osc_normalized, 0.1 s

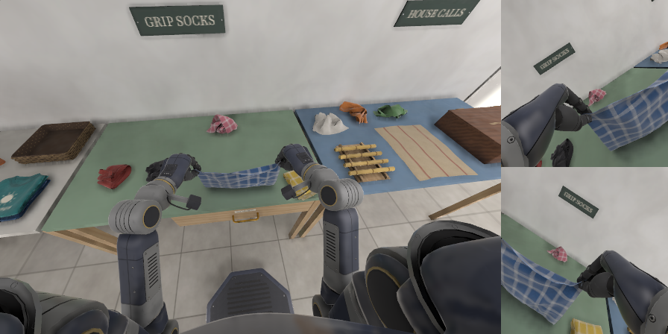R 453 -150 1055, 49 22 -84, 84 13 52, 0, tips 14 44 124, 21 50 126, 2 48 125, -13 47 122, -28 49 110. L 454 128 1056, 49 -21 -84, -84 13 -52, 0, tips 16 -41 125, 22 -50 126, 8 -51 127, -13 -47 122, -28 -49 109. Base. Camera 106 -9 1492, 61 -7 -79, -12 -99 0

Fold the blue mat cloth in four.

[0.015, -0.009, 0.086, 0.009, 0.062, 0.004, 1.00, 0.000, 0.000, 0.000, 0.000, 0.000, 0.000, 0.000, 0.000, 0.000, 0.000, 0.000, 0.000, 0.000, 0.000, 0.000, 0.009, -0.008, 0.085, -0.007, 0.069, -0.006, 1.00, 0.000, 0.000, 0.000, 0.000, 0.000, 0.000, 0.000, 0.000, 0.000, 0.000, 0.000, 0.000, 0.000, 0.000, 0.000, 0.000, 0.000, 0.000]
